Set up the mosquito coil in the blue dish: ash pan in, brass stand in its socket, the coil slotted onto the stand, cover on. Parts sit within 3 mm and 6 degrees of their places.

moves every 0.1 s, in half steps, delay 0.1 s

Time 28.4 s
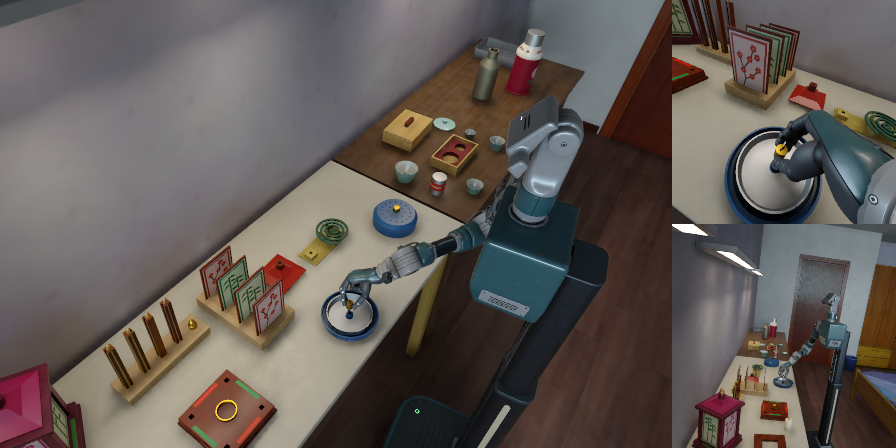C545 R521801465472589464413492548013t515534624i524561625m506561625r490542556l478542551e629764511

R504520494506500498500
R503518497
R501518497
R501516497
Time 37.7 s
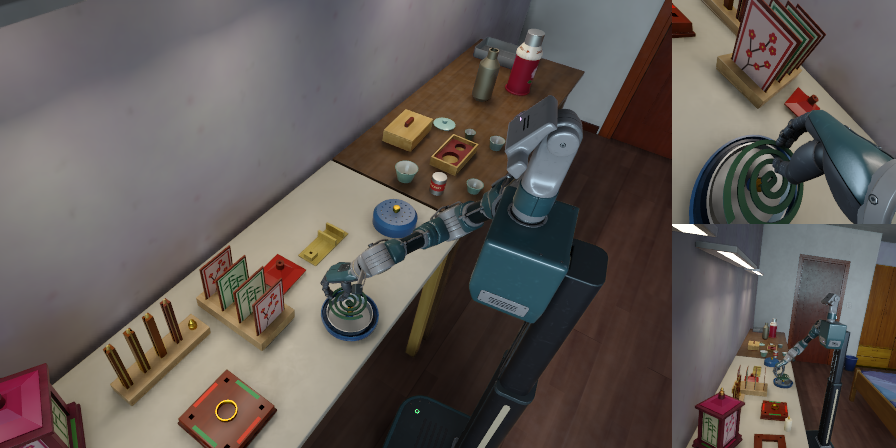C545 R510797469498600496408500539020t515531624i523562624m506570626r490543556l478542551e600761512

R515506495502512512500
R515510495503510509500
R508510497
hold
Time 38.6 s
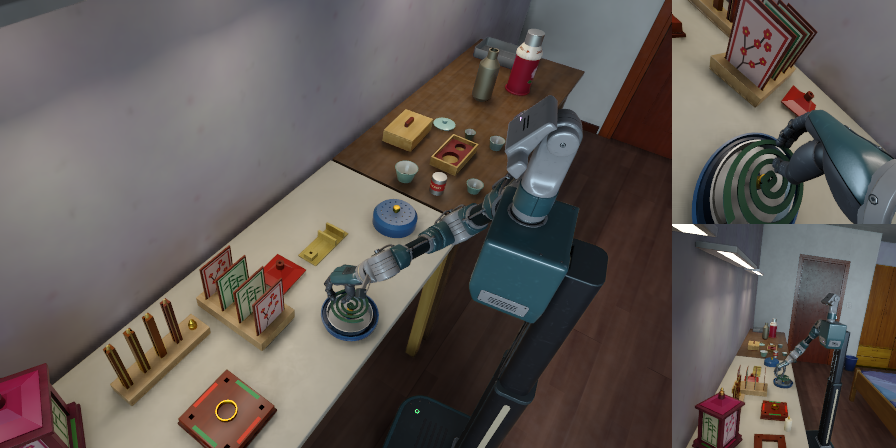C545 R512799469492600497411494545020t515531624i523562624m506570626r490543556l478542551e603763511

R501506496498500501500
R501506497
R501506497500500500500
hold
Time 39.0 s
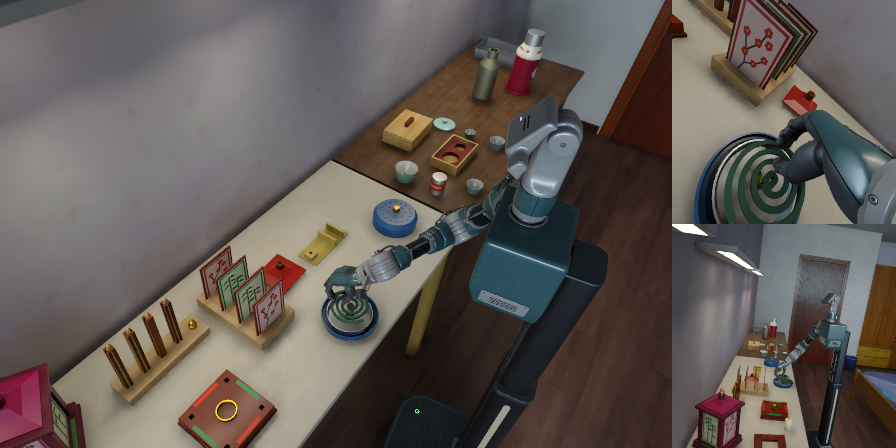C545 R512800468492600496411494545020t515532624i523562624m506570626r490543556l478542551e604763510

hold
hold
R501498497t501506499i500501501m500494498r500500501l500499500
R501494497t501500499i500504501m500497498r500498503l501498503
R501488497t500492500i500508501m500501499r500497505l501498506
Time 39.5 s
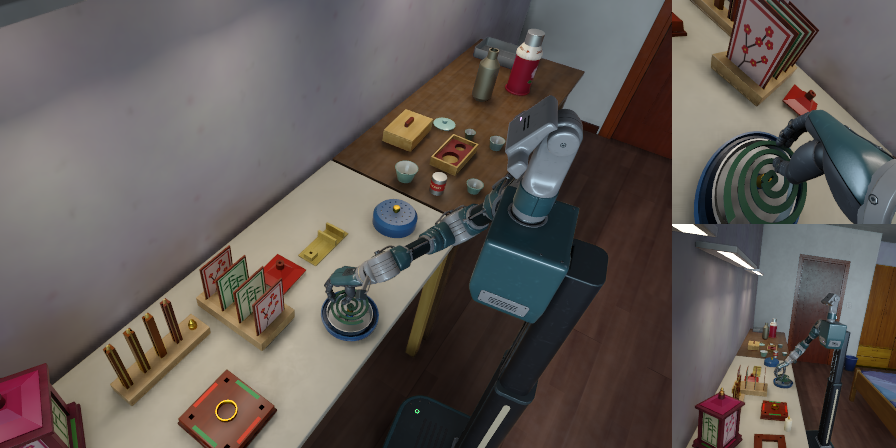C545 R512800468492600496411495545021t515531624i524564624m506570626r490543557l478541552e604763510

R501482497t500490501i500508501m500502500r500498509l501498507e492494509
R499480498t500491501r500499507
R501482497
R514484491501500497500i500501500m500501500l500500502
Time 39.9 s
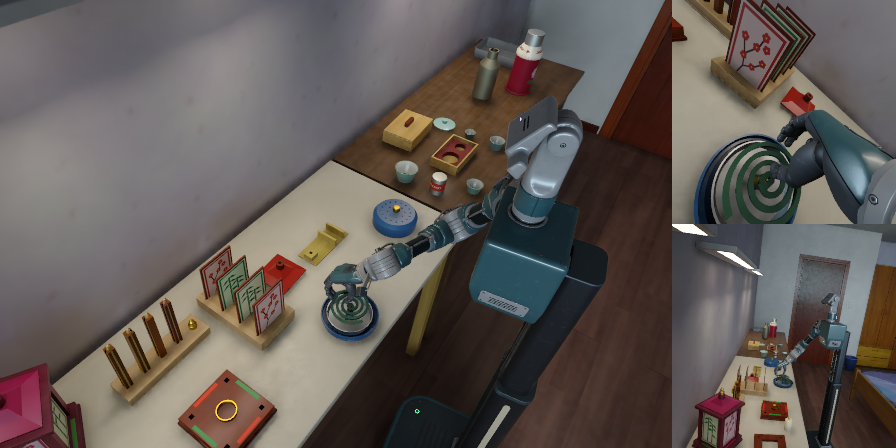C545 R512797468492600496411494545035t515522624i524571625m506572625r490540565l479539558e603762511

R528488484501500496500r500500501l500500501
R542494480503500495500
R544504479502500493500
R531520485502500493500
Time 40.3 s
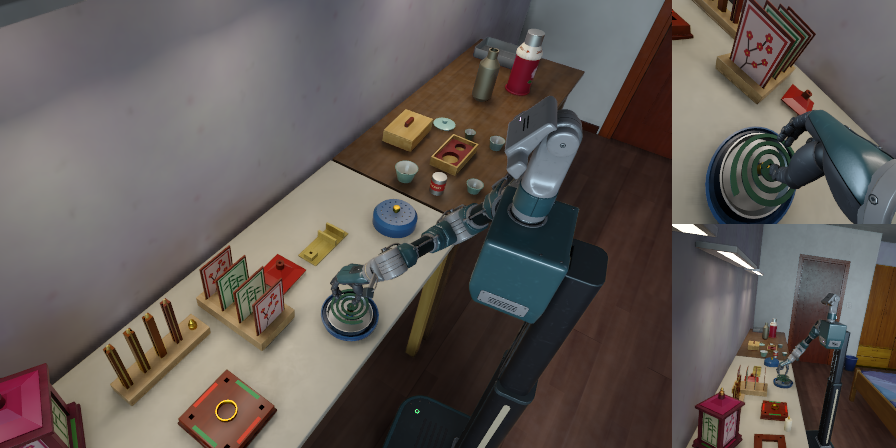C545 R519795466495600497411496545036t515521624i524572625m506572625r490540566l478539560e604763511

R513532494503500495500
R503532497
R501526496
R501522496
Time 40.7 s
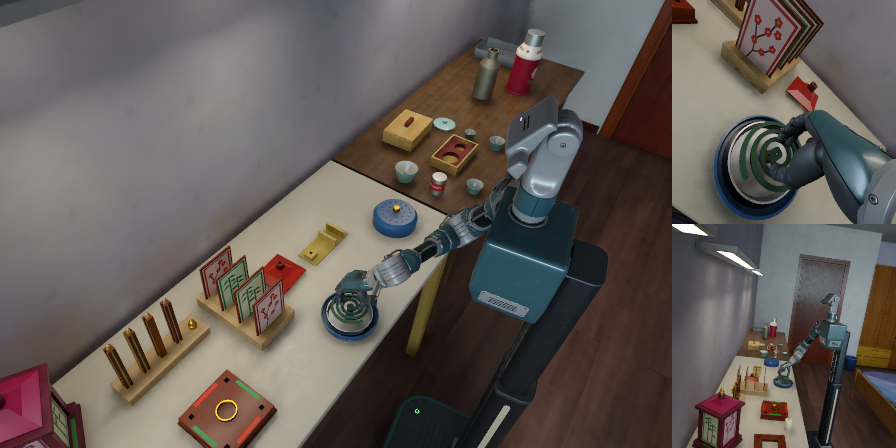C545 R521800465498600498411499545036t515521624i524572625m506572625r490540566l478539560e606764510

R501522497e503498503
R503516497t500501500
hold
R501504497
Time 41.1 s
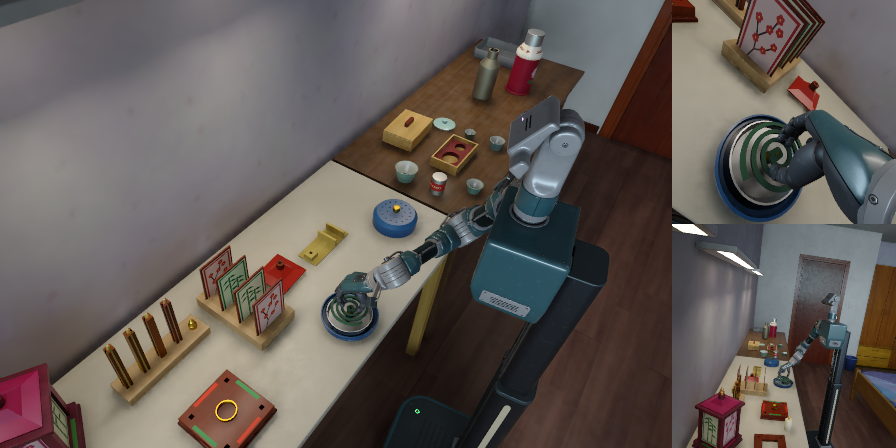C545 R521802465497600498411498545037t515521624i523572625m506572625r490540566l478539560e607764510

R502492499
R501490497t500501500
hold
R503496497
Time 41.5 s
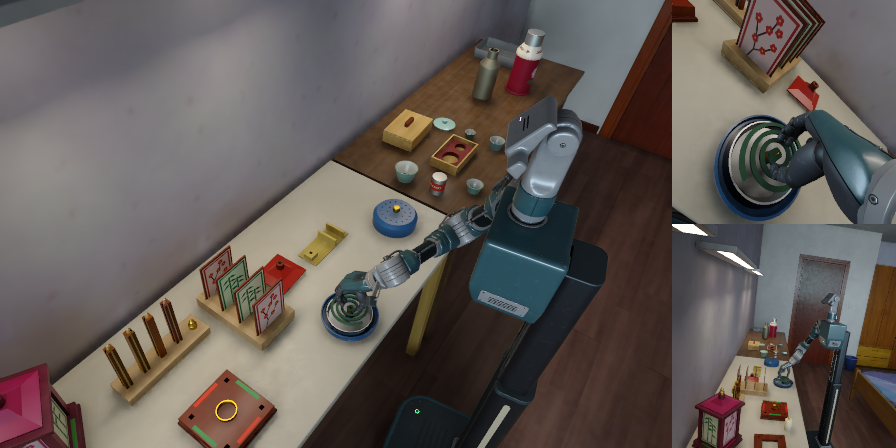C545 R521801465498600498411499545036t515522624i524572625m506573625r490540566l478539560e606764510

hold
hold
hold
R501486502500502500500t500498500i500502500m500501500
R505472509498504501500
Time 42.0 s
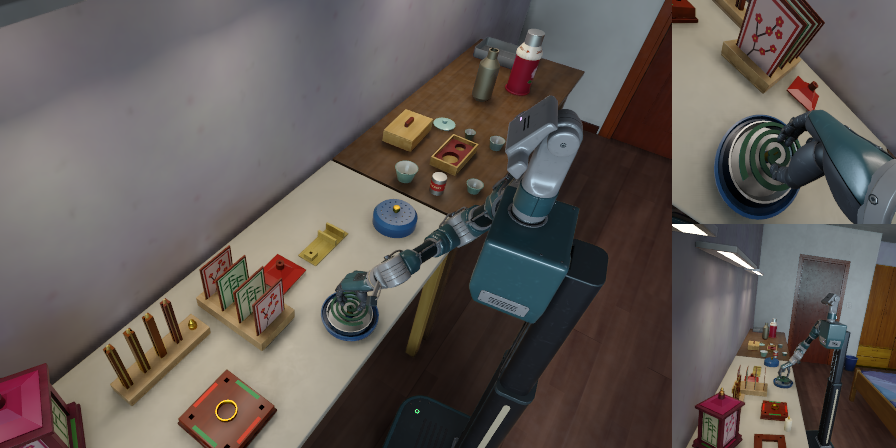C545 R522800465498600498411499545036t515522624i524572625m506573625r490540566l478539560e606764510

R514460529497510503500
R524458553497516505500m500501500
R534462575496522508500e549476547
R541470590495526510500e562468553
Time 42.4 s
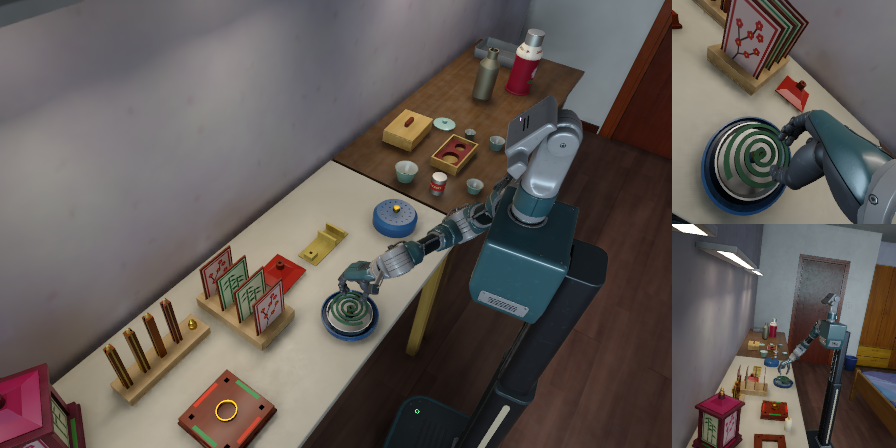C545 R525792473495600496415498552039t515520624i524574625m506574625r490540566l478539560e613761516

R543476595495530510500e572466552
R543482595495534510500e575464542
R542486593495534510500e576460538
R541490592496534512500e573458535
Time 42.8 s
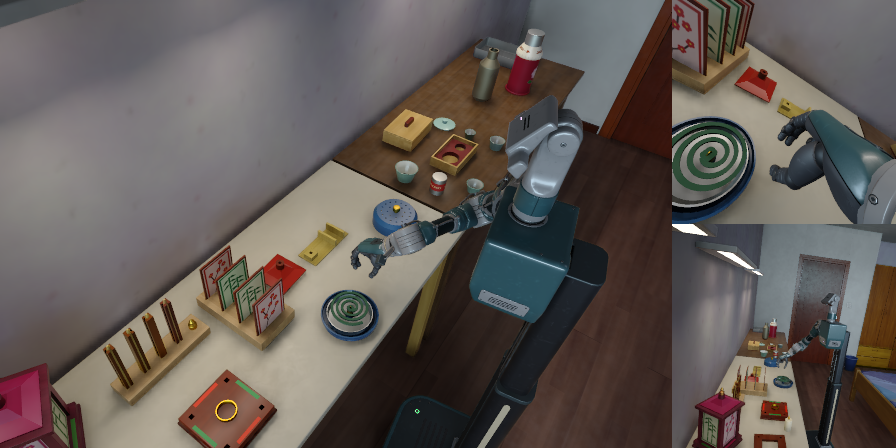C545 R533788493486599494429495570039t515520624i524574625m506574625r490540566l478539560e628753526

R541494590496534512500e570458531
R539494586494534513500e564454527
R539496584494534513500e561452524
R539496586496536512500e556450521
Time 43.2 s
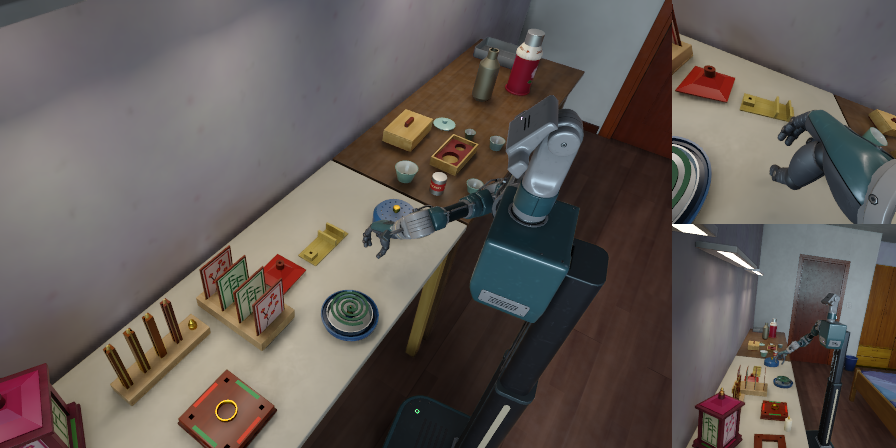C545 R541786512476597493448493585039t515520624i524574625m506574625r490540566l478539560e642744531

R539498586495536510500
R539500586493534511500
R541502585494534513500
R543502589496534512500
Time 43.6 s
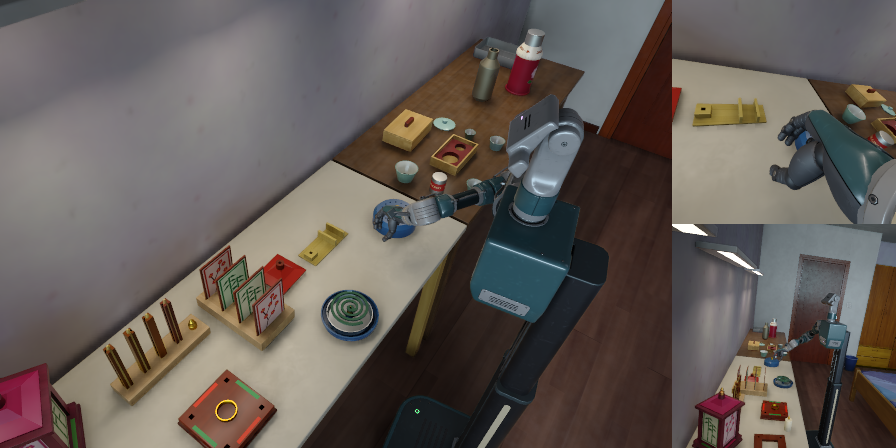C545 R548786530467594495471495596039t515520624i524574625m506574625r490540566l478539560e652734535

R543504591496534512500e534440520
R545504595495534510500
R545506595495532510500
R542510593495530510500
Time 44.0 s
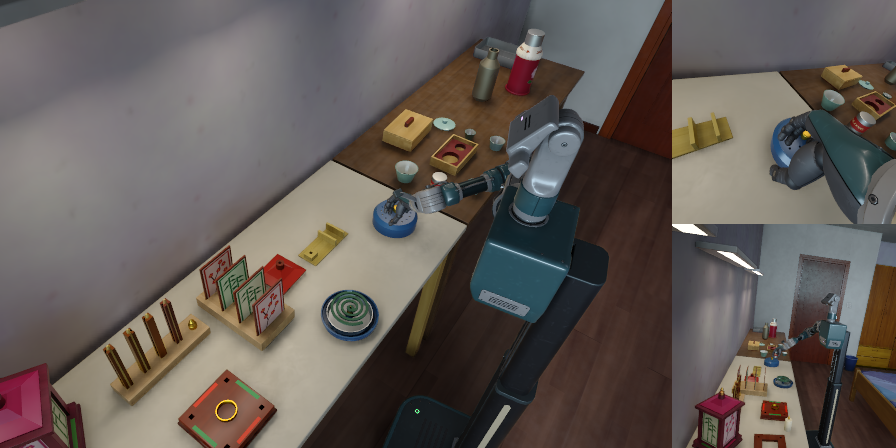C545 R557787550459591500496498600039t515520624i524574625m506574625r490540566l478539560e658722538

R539514586497526509500
R536514576498522507500e507468508
R527514554499514504500
R516512535499510503500
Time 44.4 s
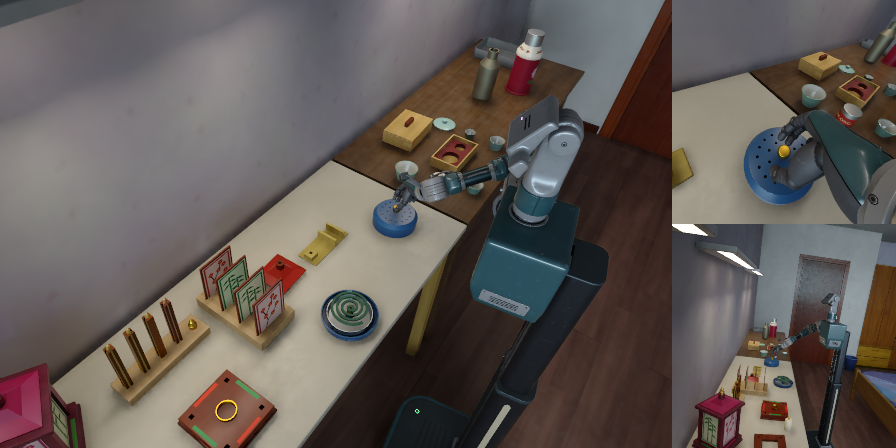C545 R564790568454588505513501599039t515520624i524574625m506574625r490540566l478539560e660716540

R508508512
hold
hold
R501498497
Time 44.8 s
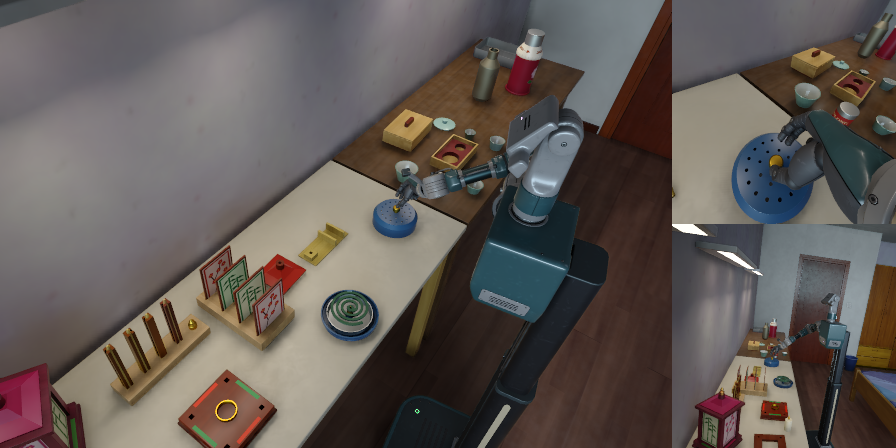C545 R566792572453588505516502599039t515520624i524574625m506574625r490540566l478539560e660716540

R501500497
R497512492
R494526487502498499500
R496532489504498501500
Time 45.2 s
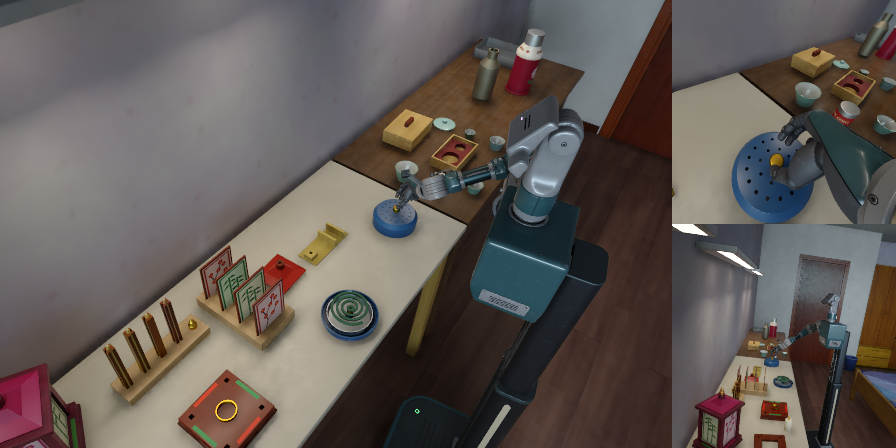C545 R565794571453588505516502599039t515520624i524574625m506574625r490540566l478539560e660717539

R500530494
R501526496
R501520497
R501512497
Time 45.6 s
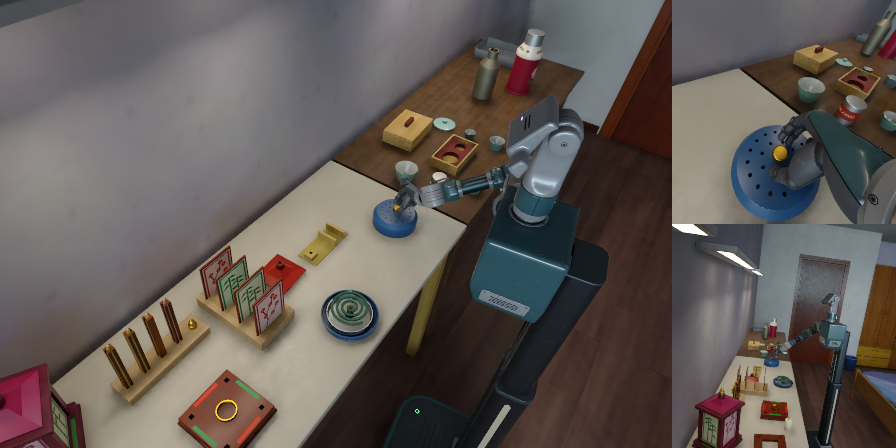C545 R565800570453588507515500599039t515520624i524574625m506574625r490540566l478539560e660725536

R501504496
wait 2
Rt500503500i500497500m500497500
Rt500505500i500495500m500495500
Ri500495500
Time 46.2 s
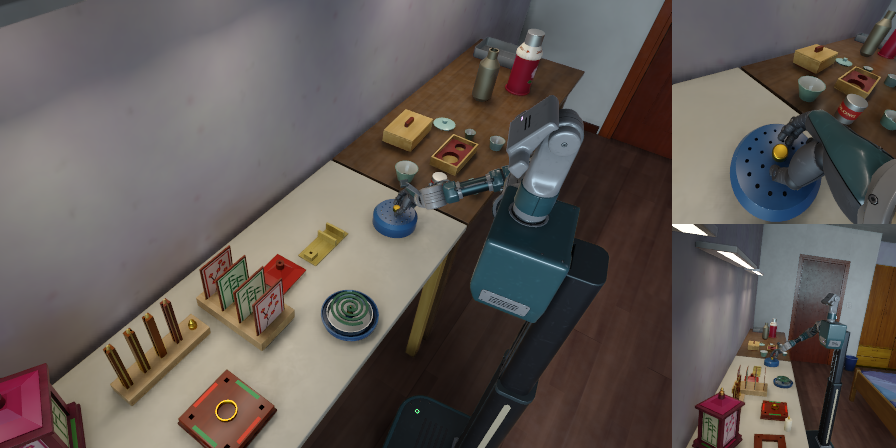C545 R565800570453588507515500599039t515520624i524574625m506574625r490540566l478539560e660726535

Rt500504500i500495500m500495500
Rt500499500i500495500m500496500
Ri500495500m500496500
Ri500495500m500496500
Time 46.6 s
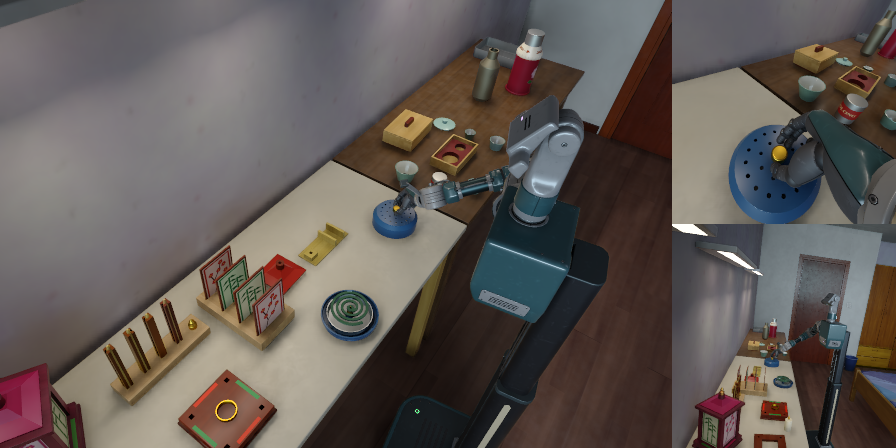C545 R565800570453588507515500599029t515523624i524566625m507568625r490540566l478539560e660726535

Ri500495500m500496500
Ri500495500m500496500
Ri500495500m499496501
Ri500495500m499496501
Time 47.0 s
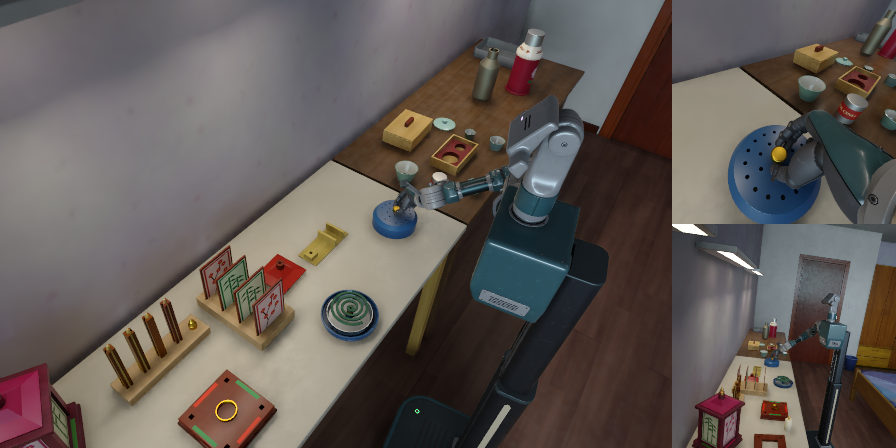C545 R565801570453588507515500599025t515522624i524560626m507563625r490540566l478539560e660726535

Ri500494500m500496500
Ri500494500m500495500
Ri500499500m500495500
Rm500495500
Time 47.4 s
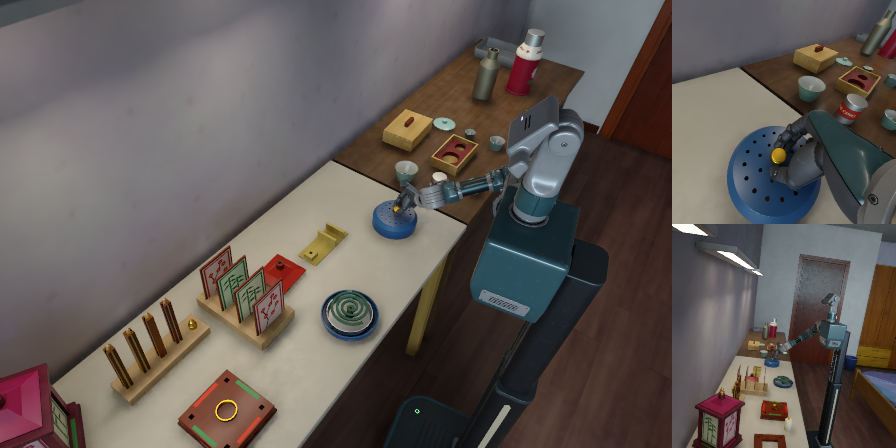C545 R565800570453588507515500599023t515520625i524556626m507559625r490540566l478539560e660726535

Rm500495500
Rt500505500i500497499m499500500
Rt501515498i499492498m499496498r500500499l501500499
Rt502524494i498488496m499493496r500500497l501500497
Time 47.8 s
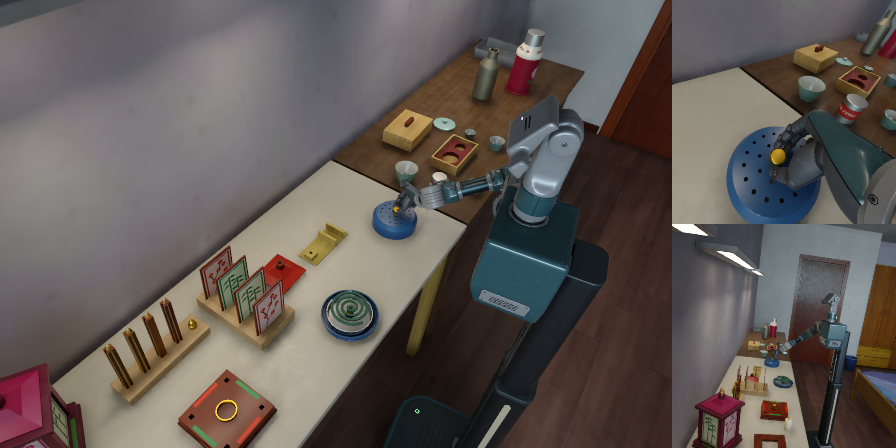C545 R565800570453588507515500599021t515520625i524555626m506556625r490540566l478539560e660726535

Rt503530491i496486494m499489494
R499498498r500500497l501500497
R498484494500498500500t502529491i496484493m500488494r500500497l501500497
R496466487500496500500i497483493
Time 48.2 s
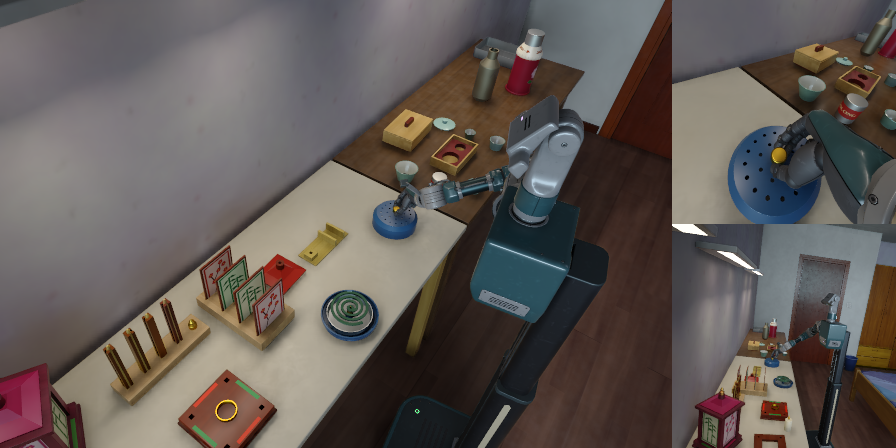C545 R565800570453588507515501599018t514523624i523556626m505555625r490540563l479539556e660726535

R485444467502490499500t503526493i497484494m500489495r500500497l500500498e501454521
R475430443502484499500t504529491i494485494m498487494r500500497l500500498
R466434423500478500500t506529491i494486494
R461446410500476500500t507529491r500501498l500501498
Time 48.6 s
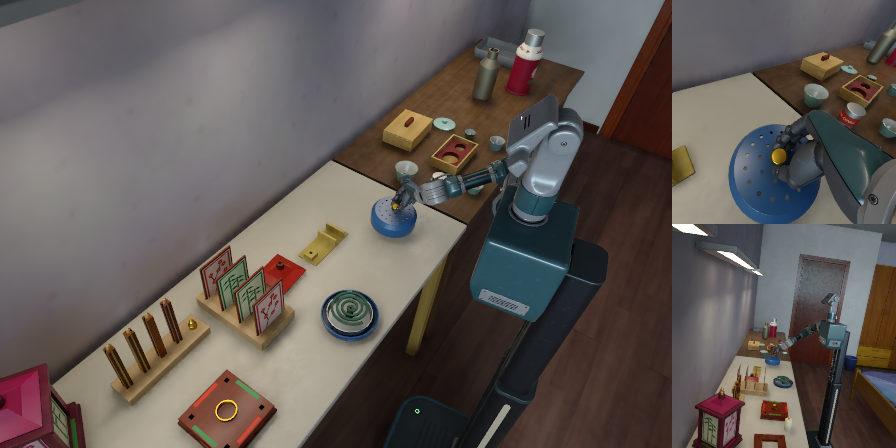C545 R560788560453588502504500600017t512523625i524554626m505555625r490540559l479539553e660718539

R457460403501472502500i496484493
R455468399501470502500
R457476396500468500500r499501499l500501499e483532493
R454478395500468500500e478538492
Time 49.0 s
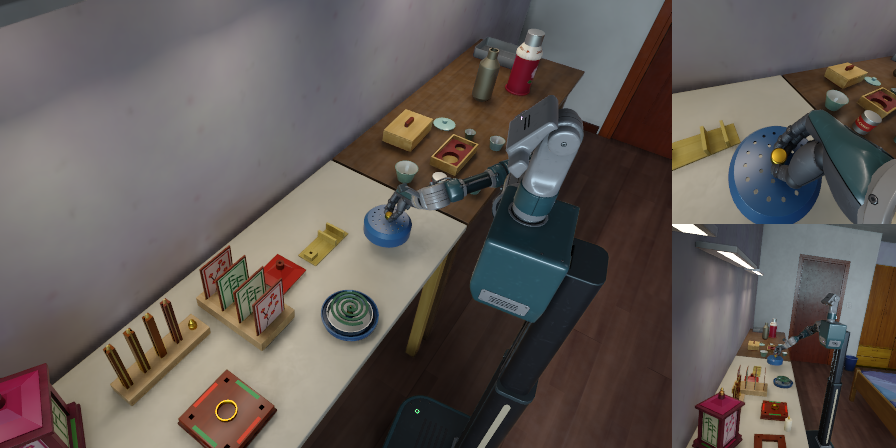C545 R552781539453588493483499599018t514522625i523555626m505555625r490541557l479540552e657724538

R454482395500468500500e473546488
R455486393498466501500m501489494r500501499l500501500e469552483
R455490393498466501500e465552484
R455492393500466500500e458554482
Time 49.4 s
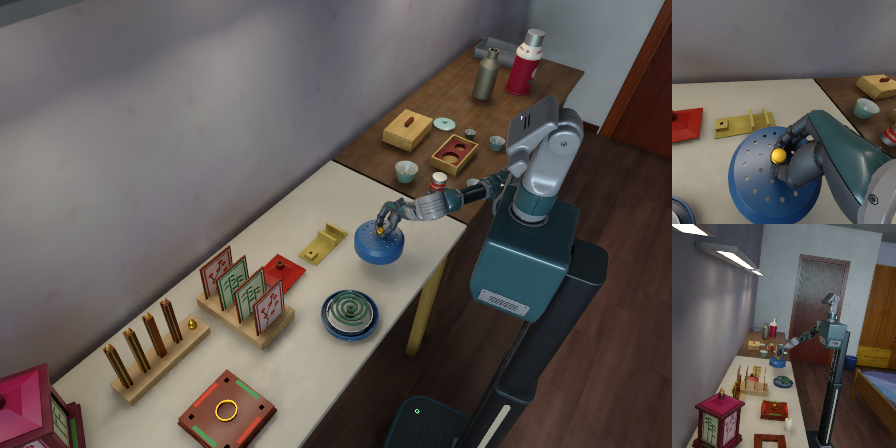C545 R542779517456588482461499592018t515522625i523555626m507555625r490542556l478542551e650736534

R454494395500466500500e453554478
R454496395498466501500e449552475
R455500393498468501500e444550472
R455502393500470500500e439550470
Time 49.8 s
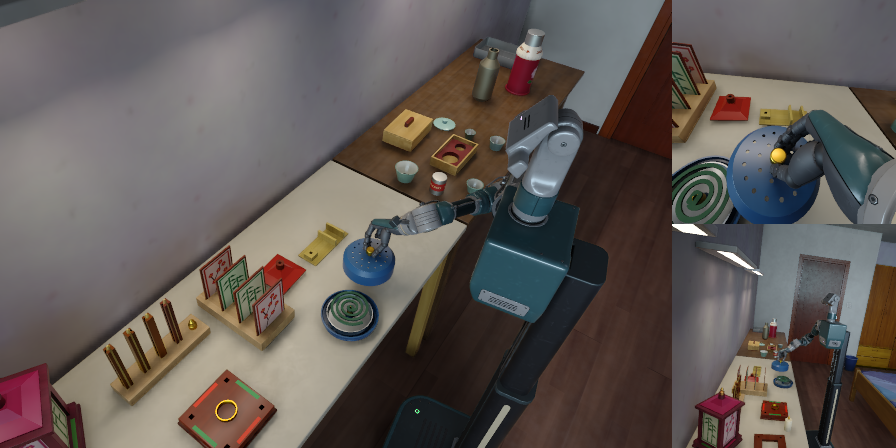C545 R534778498461588474443499582018t515522625i523555626m507555625r490542556l478542551e642746530

R455504393501472502500e437548464
R456506394500474500500e436546460
R461510401500476500500e440540459
R466512412500482500500e449532462
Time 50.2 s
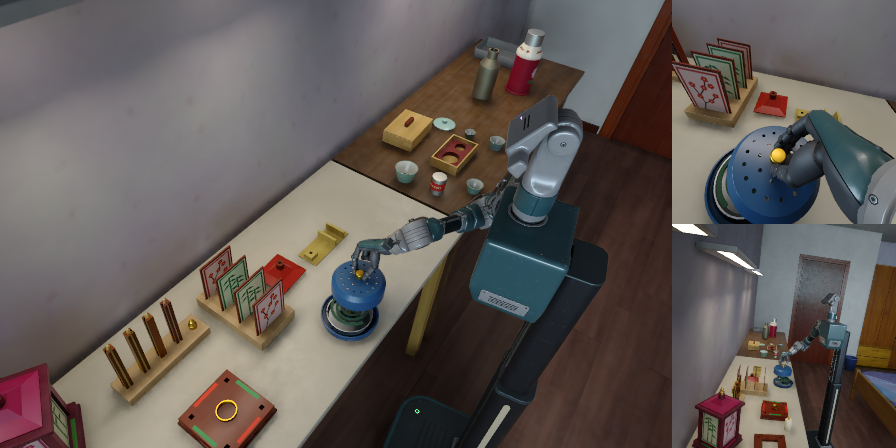C545 R525780476467588467428498569018t515522625i523555626m507555625r490542556l478542551e628757522

R476514436498488501500
R486512458498492501500
R496508480
R499500492
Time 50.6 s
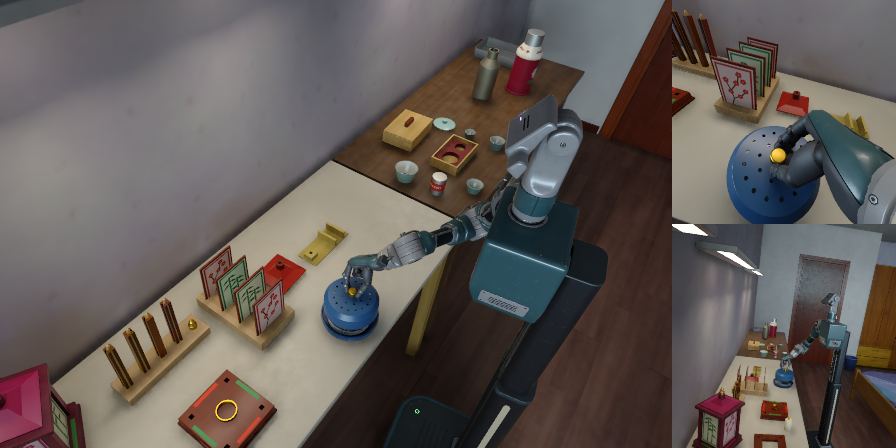C545 R520783464469588464422498563018t515522625i523555626m507555625r490542556l478542551e619762514

hold
hold
R502502506t502530491r500501499
R503506514
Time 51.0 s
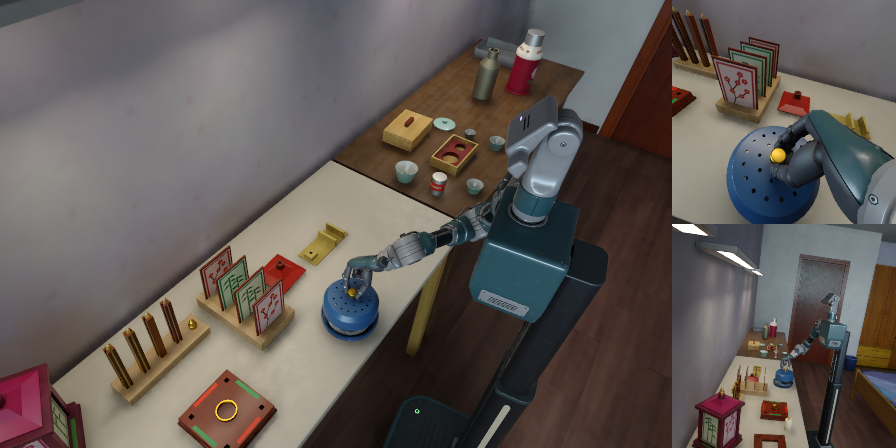C545 R520783464469588464422498563018t515522625i523555626m507555625r490542556l478542551e619762514

R502514512
R501520504
R501524497501500497500
R501522496
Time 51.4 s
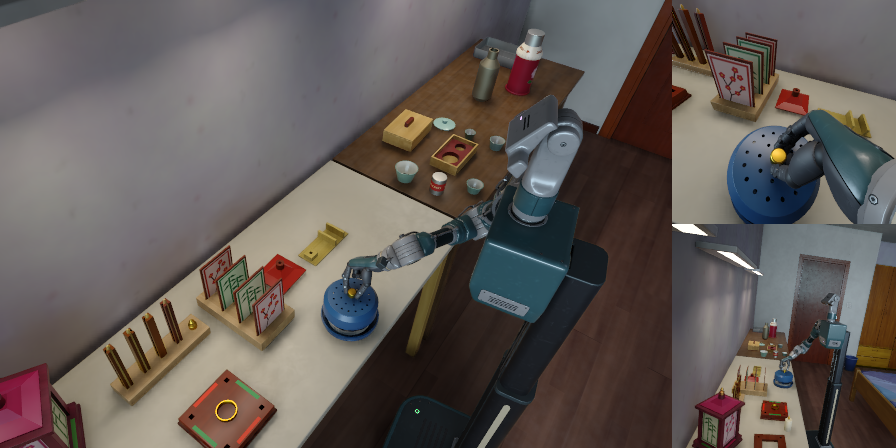C545 R520788467470589464422499563018t514522625i523555626m507555625r490543556l478542551e622762515

R501522496
R503522497
R504520499
R502518499
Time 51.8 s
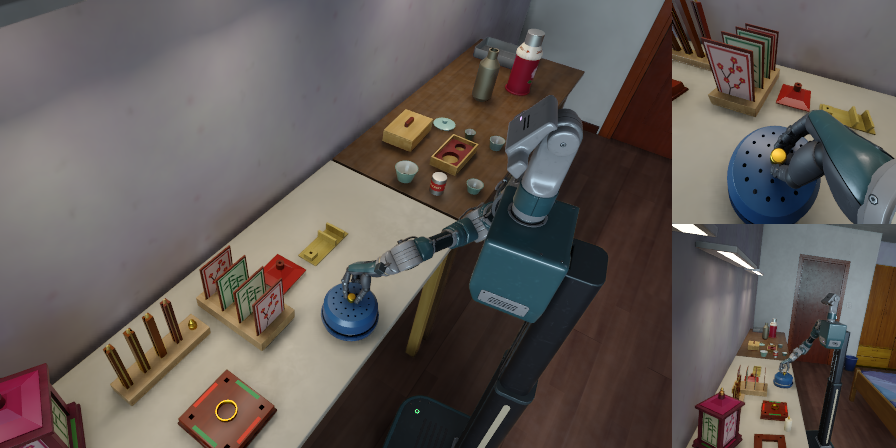C545 R520792466470589465422499563018t514522625i523555626m507555625r490543556l478542551e622762514

R499516498e499498504
R501514497
R502510499
hold
